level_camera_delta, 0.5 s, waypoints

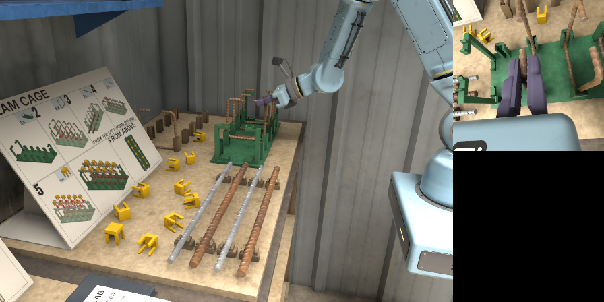R 103 297 1074, -87 42 24, 26 0 96, 8. Base. Camera 468, 0 39 92, 100 0 0

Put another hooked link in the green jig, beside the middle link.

R501524503498500501492
